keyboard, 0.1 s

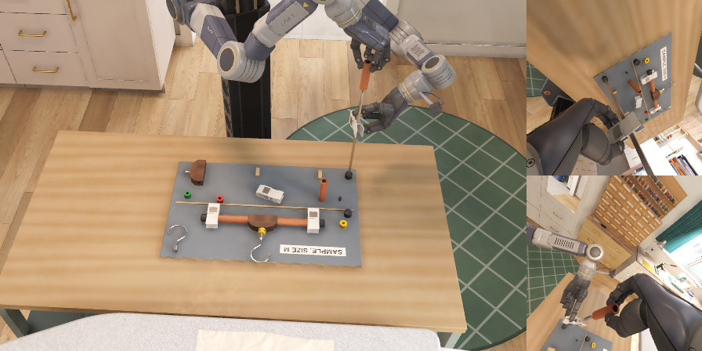R 245 848 1066, 1 100 -4, 99 -1 -14, 11, tips 15 32 124, 24 58 125, 7 58 125, -10 43 56, -22 41 51. L 246 1051 1093, -99 2 -15, -3 -100 3, 24, tips 15 -27 124, 23 -65 125, 5 -66 125, -10 -43 56, -22 -41 51. Base. Camera 1266, 0 76 65, 100 0 0

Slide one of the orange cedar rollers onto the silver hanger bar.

R> f3 x11 L> x15
